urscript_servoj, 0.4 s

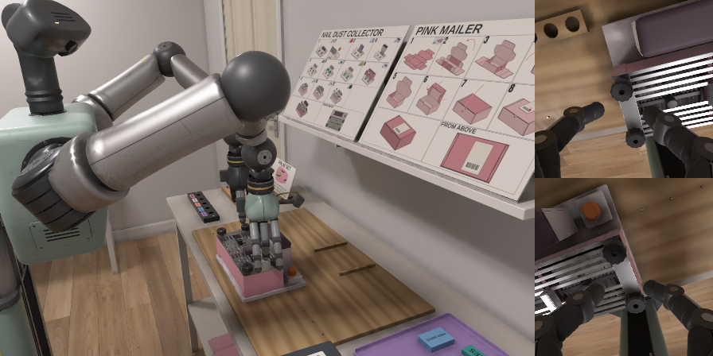R joints 120 29 -117 119 -66 17 -76, 455 -120 141, 1 1 -100, -28 -96 -1, 36, tips 0 -28 145, 23 102 129, 0 26 146, -23 103 129. L joints 122 22 -121 113 -62 20 -111, 478 96 142, 1 0 -100, -33 -94 0, 36, tips 0 27 145, 23 -99 132, 0 -26 146, -23 -96 135. Torso joints 663. Base. Camera 145 -936 614, 35 88 -32, 92 -39 -4
servoj([2.0988, 0.4975, -2.0501, 2.0732, -1.1551, 0.2956, -1.3275]) # right
rq_move(182) # right
set_thumb([0.000, -0.028, 0.145]) # right
set_index([0.023, 0.102, 0.129]) # right
set_middle([0.000, 0.026, 0.146]) # right
set_ring([-0.023, 0.103, 0.129]) # right
servoj([2.1320, 0.3794, -2.1134, 1.9711, -1.0834, 0.3458, -1.9410]) # left
rq_move(182) # left
set_thumb([0.000, 0.027, 0.145]) # left
set_index([0.023, -0.099, 0.132]) # left
set_middle([0.000, -0.026, 0.146]) # left
set_ring([-0.023, -0.096, 0.135]) # left
set_torso([0.663])
set_base([0.000, 0.000, 0.0000])

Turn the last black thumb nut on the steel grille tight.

servoj([2.1016, 0.5185, -2.0387, 2.2205, -1.1375, 0.2519, -1.4061]) # right
set_thumb([0.000, -0.027, 0.145]) # right
set_index([0.023, 0.102, 0.130]) # right
set_middle([0.000, 0.027, 0.147]) # right
set_ring([-0.023, 0.103, 0.130]) # right
servoj([2.0700, 0.4230, -2.0139, 2.0199, -1.1755, 0.3022, -1.0385]) # left
set_thumb([0.000, 0.028, 0.144]) # left
set_index([0.023, -0.102, 0.129]) # left
set_ring([-0.023, -0.100, 0.131]) # left
